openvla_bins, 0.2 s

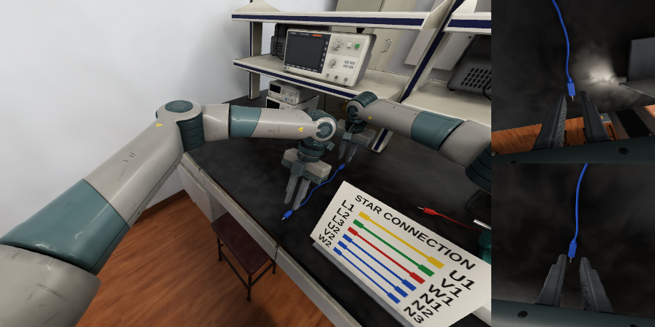R 425 -26 777, 21 61 76, -67 -48 57, 23. L 151 127 592, -14 87 47, 66 44 -61, 23. Base. Camera 546, 0 -76 -65

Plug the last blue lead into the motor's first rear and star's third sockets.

129 141 138 130 129 129 45 127 142 139 128 126 127 45 128 128 128
